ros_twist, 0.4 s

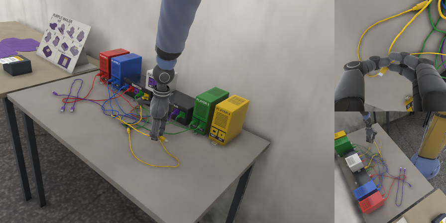R 358 -794 57, 0 1 -100, 98 -22 0, 0, tips 0 -11 159, 15 6 160, -15 7 160. Base. Camera -518 -732 673, 86 -9 -50, -4 -99 11

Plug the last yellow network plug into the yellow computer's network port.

twist: {linear: {x: -0.009, y: -0.051, z: 0.041}, angular: {x: -0.02, y: 0.00, z: 0.54}}
gripper: {position: 0.000}
thumb: {thumb_x: 0.000, thumb_y: 0.000, thumb_z: 0.000}
index: {index_x: 0.000, index_y: 0.000, index_z: 0.000}
middle: {middle_x: 0.000, middle_y: 0.000, middle_z: 0.000}
cmd_vel: {linear: {x: 0.000, y: 0.000}, angular: {z: 0.000}}
